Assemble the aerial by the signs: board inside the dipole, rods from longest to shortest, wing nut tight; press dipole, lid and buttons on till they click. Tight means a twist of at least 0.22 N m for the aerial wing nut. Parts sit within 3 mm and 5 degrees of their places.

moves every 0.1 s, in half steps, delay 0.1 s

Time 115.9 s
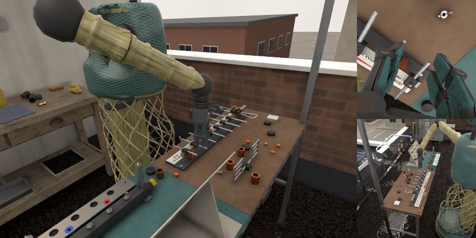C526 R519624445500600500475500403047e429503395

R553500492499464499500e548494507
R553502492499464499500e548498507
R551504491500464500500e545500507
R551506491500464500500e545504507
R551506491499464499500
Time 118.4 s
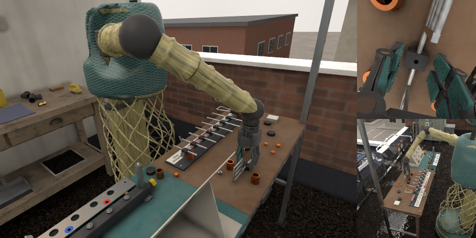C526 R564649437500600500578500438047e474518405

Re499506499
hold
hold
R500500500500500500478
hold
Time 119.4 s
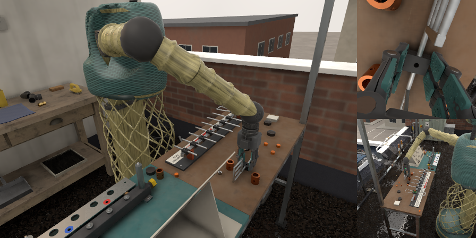C526 R564651437500600500578500438035e474520405

R506426524500504500500
R512422546500512500500e501458507
R520436572501522501500e521466516
R525456586501530501500e540470526
R528470592500534500500e550476530
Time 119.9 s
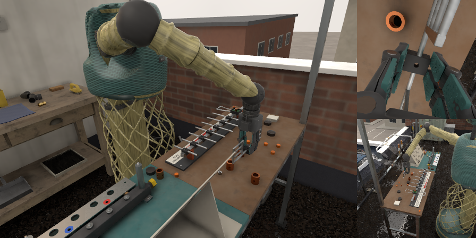C526 R566634446501600500572500431035e474509406

R526478590500536500500e551480532
R525486592501536501500e554484535
R525486592500536500500e558486539
R526488590500536500500e557488540
R526490593501536499500e558488545
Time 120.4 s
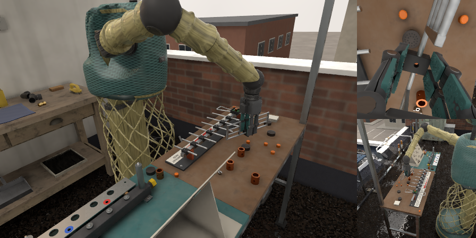C526 R573628471500600499545500410035e489504416

R526492593501536499500e559490549
R525494592500536500500e558490550
R525494592500536500500e559496552
R525496592501538499500e556494554
R526496590501538499500e555496556
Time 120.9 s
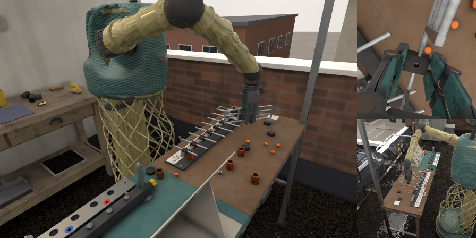C526 R580626497500600499511499401035e506501430

R525498592500536500500e554500559
R528498592500536500500e554498564
R526500593501536499500e553496568
R525500592501536499500e548498567
R524500590500536500500e547502568
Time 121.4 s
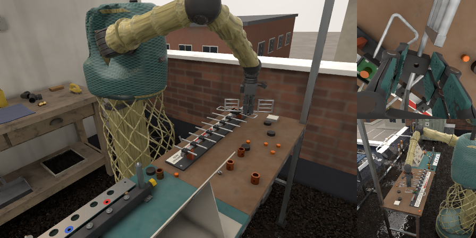C526 R587626522500600500476500403035e521500448

R525502592500538500500e546506570
R526504593501536499500e544506574
R526506596501532499500e541508574
R526506593501528499500e540512575
R523506577500518500500e530512562
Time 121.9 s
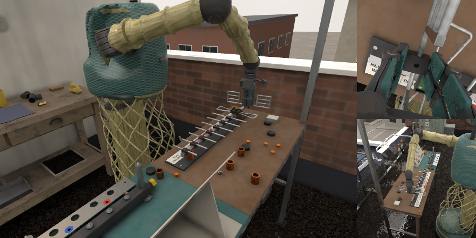C526 R593627548500600500444500417035e533502468

R516508556500508500500e521512546
R507504529e510508523
R501500507
R499498501
hold
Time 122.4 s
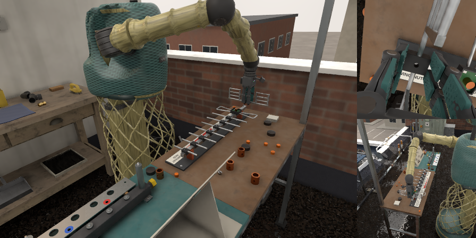C526 R597628561500600500437500422035e538504479

hold
hold
R500500497
R499502496
hold
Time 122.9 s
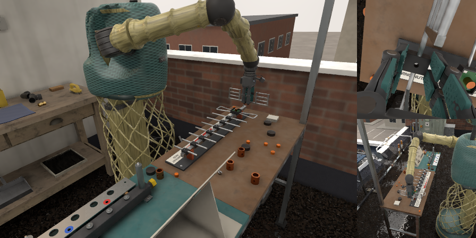C526 R597629561500600500437500422035e538504479

hold
hold
R480502508
R463506513
R471510510e500498500
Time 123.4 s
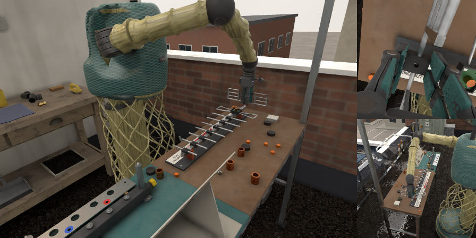C526 R594629561500600500437500422035e538504479

R491510503
R501510499
R501512499
R499514501
R499516501
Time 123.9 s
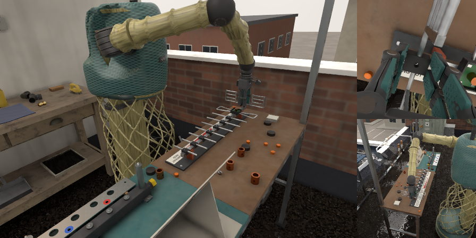C526 R592633562500600500437500422035e538504480

R500518500
R500520500
hold
R499502501
hold
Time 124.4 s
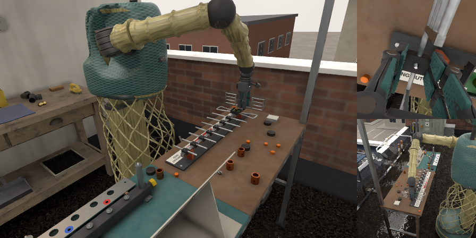C526 R592637562500600500437500422035e539507481

hold
R500500500500500500510
R500500500500500500509
hold
hold
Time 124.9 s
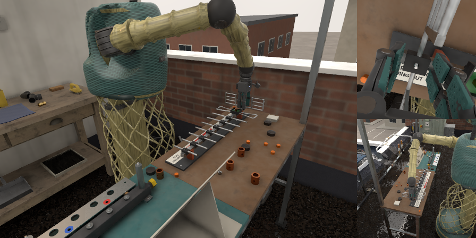C526 R592637562500600500437500422044e539507481

R500486500e496496493
R499460499e491480487
R489442480500494500482e481462474
R476442448500484500500e468456448
R467458429500476500500e460466431
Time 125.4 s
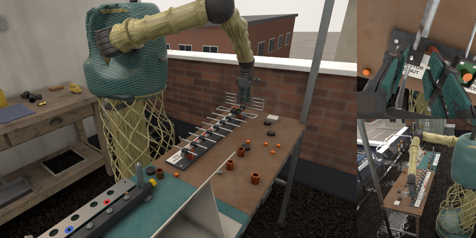C526 R590628559500600500440500420026e537502478

R469478428500468500500e462482429
R471492434500464500500e466492436
R474498440499462501500e469496446
R473498438499462501500e468498448
R471500439501464501500e465500445
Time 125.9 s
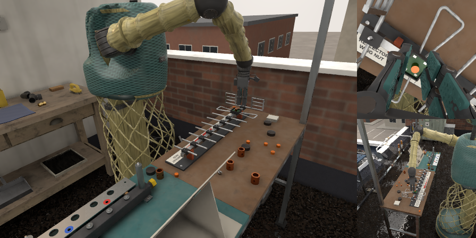C526 R582623540500600500469500405027e527497460

R473502438501464501500e464500446
R473504438499464501500e465502451
R471504439499464501500e464500452
R472504441500464500500e461504449
R471506439500462500500e461504452
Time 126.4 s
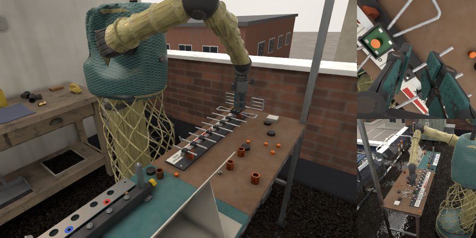C526 R575624523500600500503500400027e517496445

R473506438499462501500e461502455
R474506440499464501500e459504456
R474508440500464500500e458504457
R472508441500464500500e458502460
R472506441500464500500e456504459
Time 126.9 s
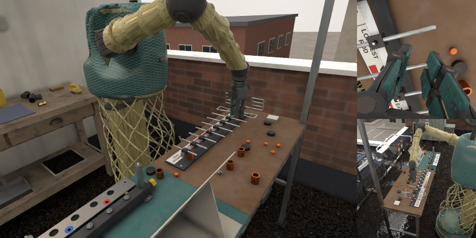C526 R568626506500600500538500408026e506498432

R474508440499464501500e456508459
R474510440497462500500
R471510439500462500500
R472508441500464500500e450504464
R472510441500464500500e452508466
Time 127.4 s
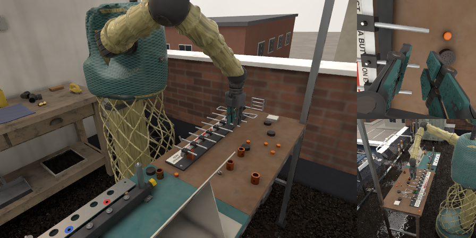C526 R560628489500600500568500427027e493499421

R474510440500464500500e454510469
R474510440499464501500e452504468
R472512441499462501500e454508471
R474510442499462499500e453506473
R472510441499464499500e451506474
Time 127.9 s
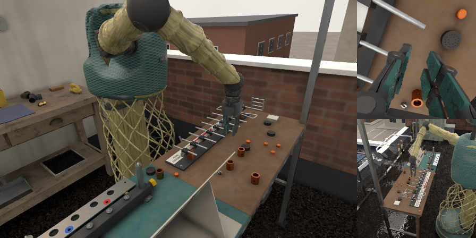C526 R553631472500600500590500456027e480501411

R472512441500464500500e453508476
R475512441500464500500e456508479
R474512442499464501500e457508480
R472514441499462501500e454510480
R472512441500462500500e451510480
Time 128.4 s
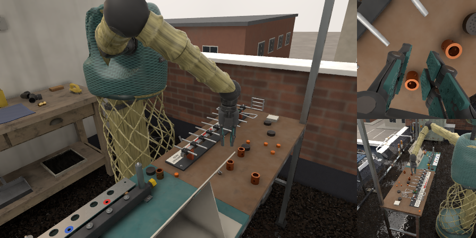C526 R546635455500600500599500489027e467503404

R471514439500464500500e453510481
R470516435500464500500e450514481
R469518428499466501500e447514481
R467520427497474500500
R471520439499484499500
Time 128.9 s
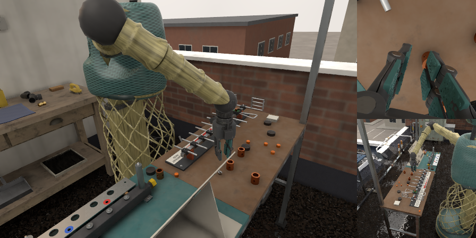C526 R538639436500600500597500523027e452507399

R482514463
R494504484
hold
hold
hold
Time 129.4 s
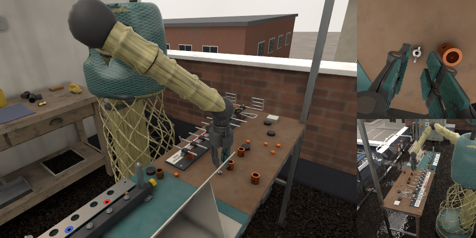C526 R535642429501600500596499527027e446508397

hold
R501500501
R503500503
hold
R503498503
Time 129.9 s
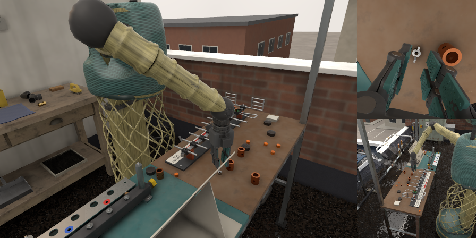C526 R535642429501600500596500527027e447508397

hold
hold
R499516501e501510499
R497532503e510522499
R499540501e517520501
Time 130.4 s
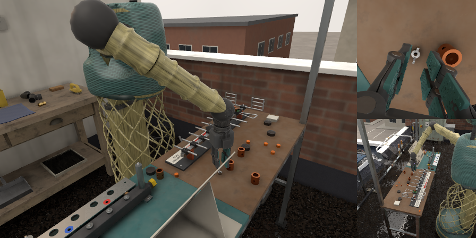C526 R535644429501600500596500527027e448509397

R500536500e517520501
R500534500e514520501
R501526501500500500500e511516500
R500514503
R499504501
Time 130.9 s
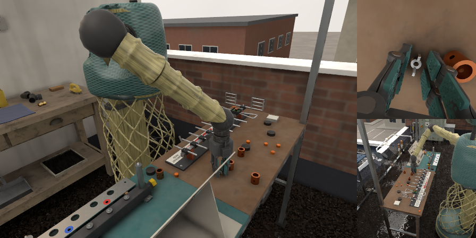C526 R535653430500600500596500527027e452514397

hold
hold
R501498501500500500474
hold
hold
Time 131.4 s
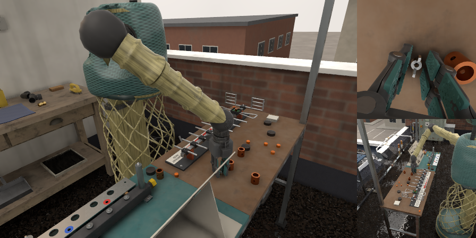C526 R535653429500600500596500527017e452515397

hold
R500494500
R500472500
R500446503
R500420503e466462499
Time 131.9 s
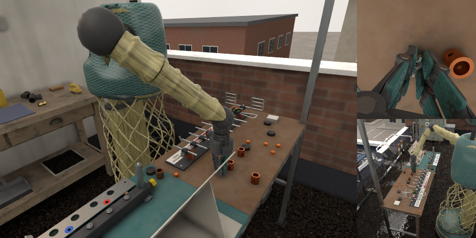C526 R535649429500600500596500527011e451513397

R501400501e455456498
R500392503e455452501
R501392504e460452504
R505394512e467454506
R510396523501496501500e478456509
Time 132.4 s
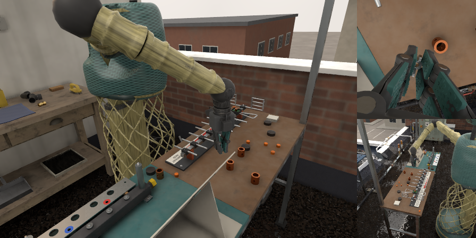C526 R535622430501600500596499527011e439501397

R515404540500492503500e498456513
R522412556499490501500e515456516
R530424570500488500500e529454519
R534436578501488501500e542460521
R535444585501488501500e553462525
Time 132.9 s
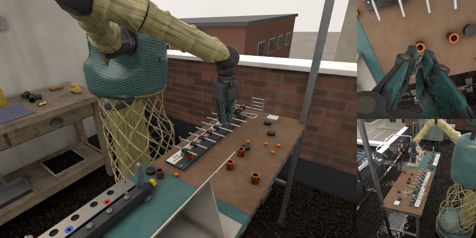C526 R540598444500600500594500535011e439489401

R536454589500488500500e561466528
R540462594500488500500e567468531
R540468596500488500500e571472532
R539476598501488499500e575478537
R539482598501488499500e575478540
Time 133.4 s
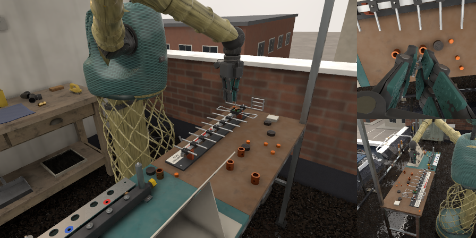C526 R550587469500600499589501546011e457479409

R540488599503486500500e580480545
R543492602503486500500e583486548
R542496598500488500500e580492548
R542500598500488500500e582496550
R540506596501488499500e580500554
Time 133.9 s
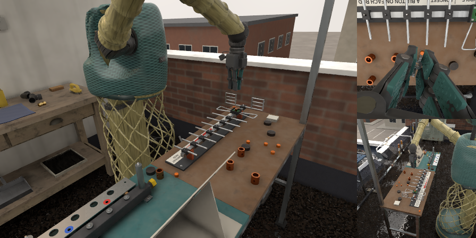C526 R561584497499600499583501556011e479474423

R540510599501488499500e581502558
R542514598501488499500e580508560
R540520596501488499500e578512564
R540524596501488499500e577518565
R539530595500488500500e575524567
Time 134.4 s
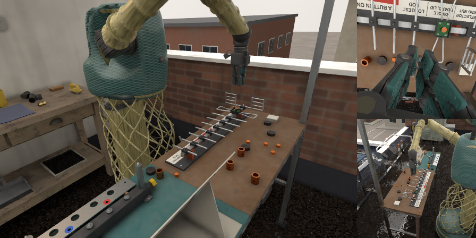C526 R572588524500600500575500566011e502475439

R538536593500486497500e574528571
R538542591500486497500e568532568
R536548586501488499500e565538568
R534558581501488499500e563546567
R533566573501488499500e558550566
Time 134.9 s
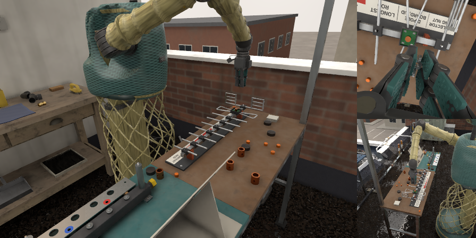C526 R582600549499600500567500575011e522483459

R529576566500488500500e553556560
R522584553499490499500e546560553
R517590539500492497500e539562545
R509580522e527552529
R504562507e516540515
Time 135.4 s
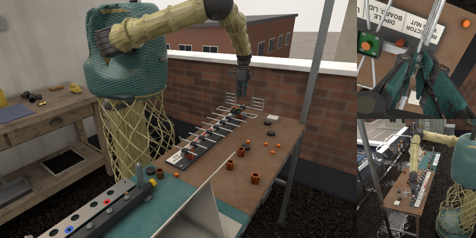C526 R588622565499600500559501580011e535499476

R501536499
R501510499
hold
hold
hold
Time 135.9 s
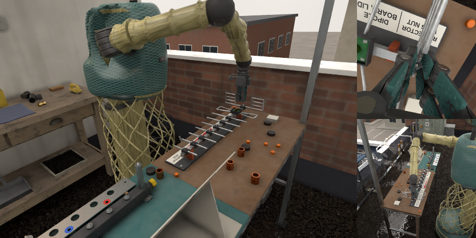C526 R588628565500600500559500580011e538505478

hold
R499500499
hold
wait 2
R513506488
R525512480
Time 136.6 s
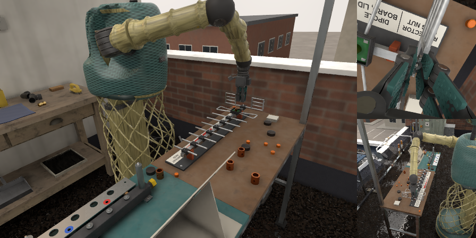C526 R589629565500600500559500580011e538504478

R519514485
R507512493
R500508500
R499508501
R500510500
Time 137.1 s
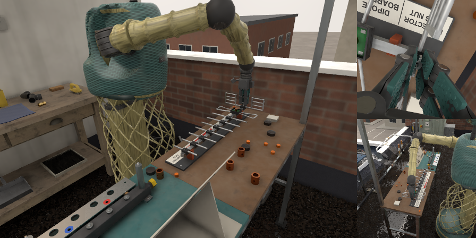C526 R592632562500600500559500580011e538507477

R500510500
hold
hold
R500504500500544500500e501498504
R500504500500588500500
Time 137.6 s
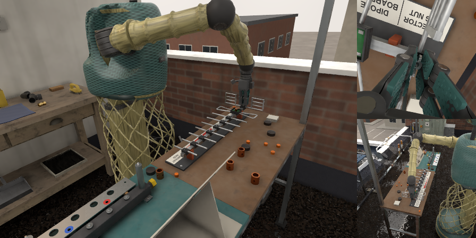C526 R592633562500600500563500578011e538508478

R500504500500602500500e502476520
R500504500500604500500e502478520
R500504500500606500500e502476523
R500504500500608500500
R500504500500606500500e502468531
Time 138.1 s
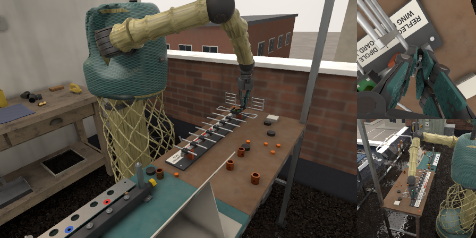C526 R592633562500600500600500492011e539502482

R500504500500606500500e502472531
R500504500500606500500e502470534
R500504500500606500500
R500504500500604500500e500466544
R500502500500606500500
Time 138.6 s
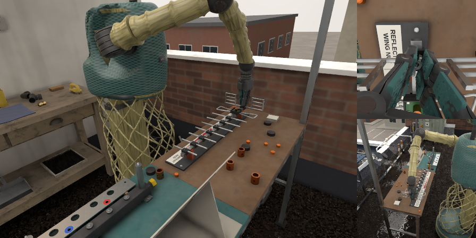C526 R592633562500600500548500412011e539493492

R500502500500608500500e499466552
R500502500500606500500
R500502500500604500500e498468559
R500502500500604500500
R500502500500598500500e497478549
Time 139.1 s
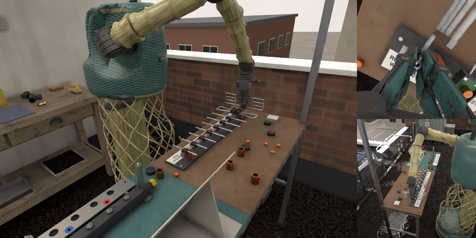C526 R592633562500600500452500412011e538483506

R500502500500590500500e498490521
R500502500500586500500e501502504
R500502500500586500500e501502504
R500502500500588500500e501502501
R500502500500588500500e501504499
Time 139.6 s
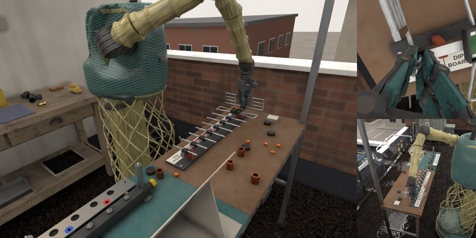C526 R592633562500600500402500479011e537480512

R500502500500586500500e502504496
R500502500500558500500
R500502500500522500500
hold
hold
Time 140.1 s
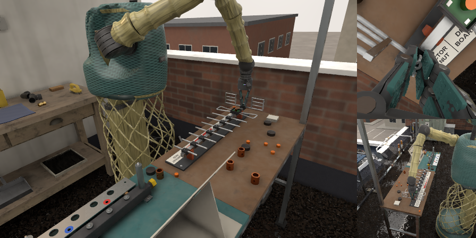C526 R592633562500600500405500530011e537480513

R500502500500500500518
hold
hold
R500500500500498500500
R500492500
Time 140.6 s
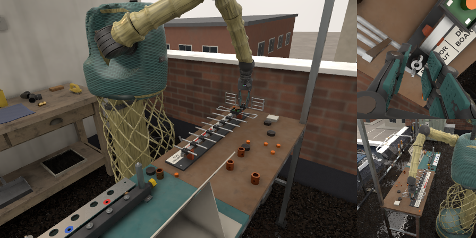C526 R592634562500600500405500530029e537480513

R500472500e492484488
R500464500500484500500e490484474
R499478501500444500500e496504455
R500494500500410500500e504526442
R501502499500396500500
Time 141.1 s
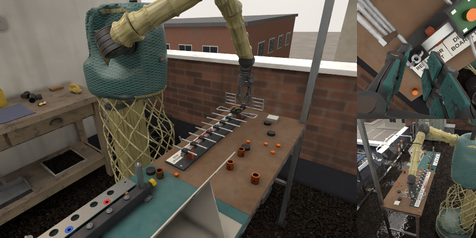C526 R592628562500600500400500502029e536479508

R501502499500396500500e505538444
R499500501499398501500e505542444
R499500501499398501500
R500500500500396500500e502538455
R500500500500398500500
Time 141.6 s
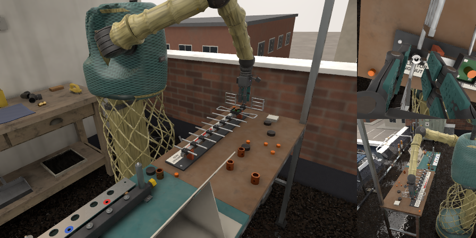C526 R592628562500600500444500417029e538488493

R500500500500398500500e500536462
R500500500500396500500
R499502501500398500500e500534467
R500500500500396500500
R499500501499396501500e498532472
